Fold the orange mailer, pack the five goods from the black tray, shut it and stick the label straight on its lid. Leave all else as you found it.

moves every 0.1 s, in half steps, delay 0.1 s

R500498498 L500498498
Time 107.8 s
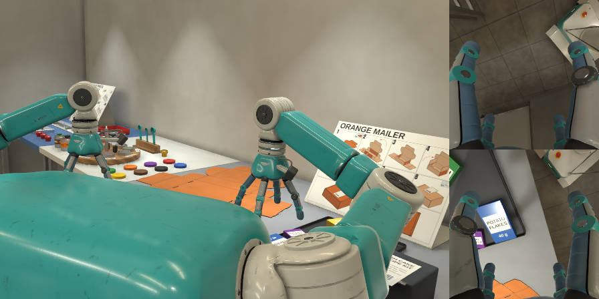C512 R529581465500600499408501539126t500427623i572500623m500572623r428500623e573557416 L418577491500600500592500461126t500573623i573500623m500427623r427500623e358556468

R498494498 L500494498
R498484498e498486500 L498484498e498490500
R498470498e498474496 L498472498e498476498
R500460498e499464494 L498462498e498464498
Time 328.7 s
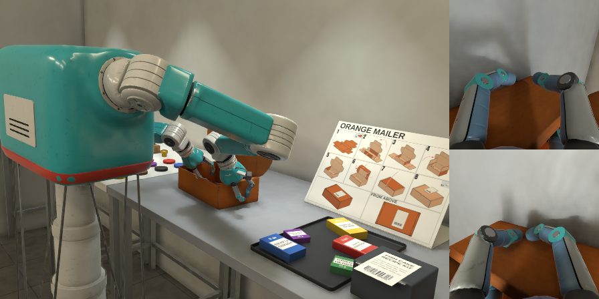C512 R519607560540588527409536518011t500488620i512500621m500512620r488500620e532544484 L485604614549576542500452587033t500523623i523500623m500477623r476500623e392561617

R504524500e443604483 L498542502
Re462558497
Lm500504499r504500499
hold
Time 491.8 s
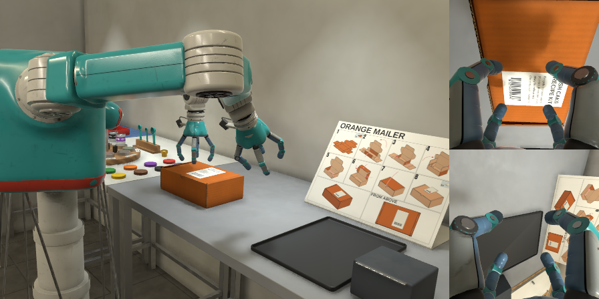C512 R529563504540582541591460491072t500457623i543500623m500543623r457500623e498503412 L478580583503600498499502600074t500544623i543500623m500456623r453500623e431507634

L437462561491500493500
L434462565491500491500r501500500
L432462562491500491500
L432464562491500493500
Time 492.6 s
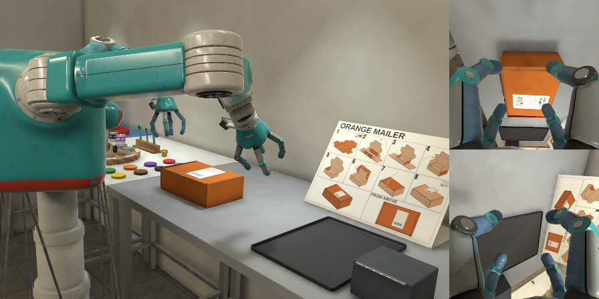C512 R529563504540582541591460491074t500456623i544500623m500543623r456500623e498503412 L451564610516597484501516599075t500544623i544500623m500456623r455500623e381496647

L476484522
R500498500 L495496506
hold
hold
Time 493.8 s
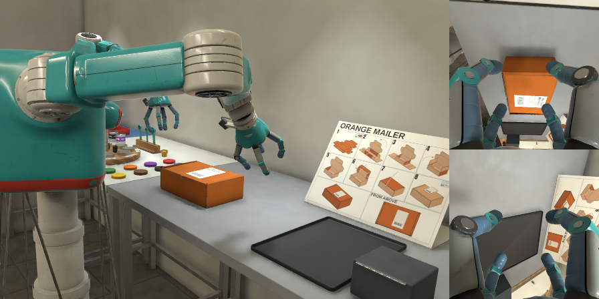C512 R529563504540582541591460491074t500456623i544500623m500543623r456500623e498503412 L446562615518597482501518598075t500544623i544500623m500456623r455500623e369493644

hold
hold
hold
hold
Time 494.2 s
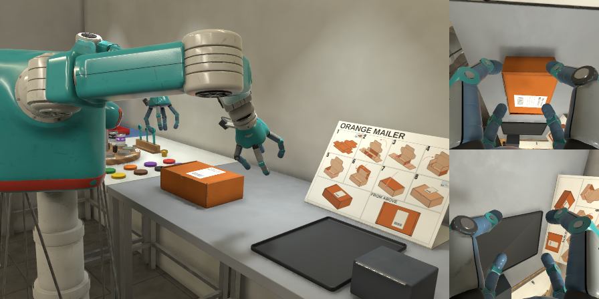C512 R529563504540582541591460491074t500456623i544500623m500543623r456500623e498503412 L446562615518597482501518598075t500544623i544500623m500456623r455500623e369493644

hold
hold
hold
hold
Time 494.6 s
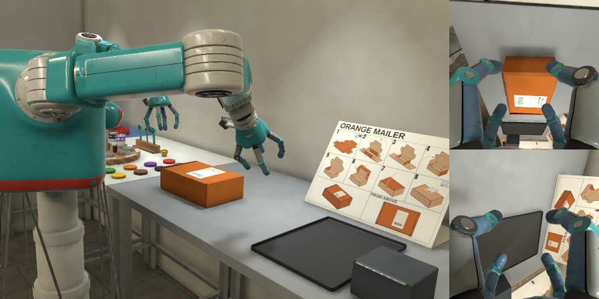C512 R529563504540582541591460491074t500456623i544500623m500543623r456500623e498503412 L446562615518597482501518598075t500544623i544500623m500456623r455500623e369493644

hold
hold
hold
hold
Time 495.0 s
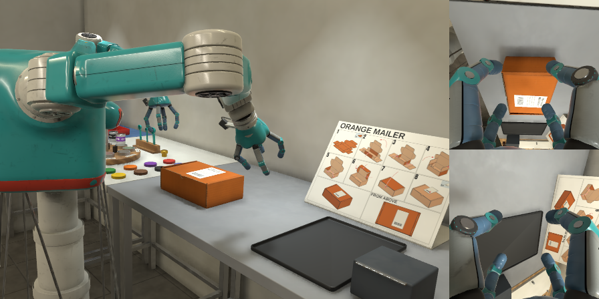C512 R529563504540582541591460491074t500456623i544500623m500543623r456500623e498503412 L446562615518597482501518598075t500544623i544500623m500456623r455500623e369493644

done
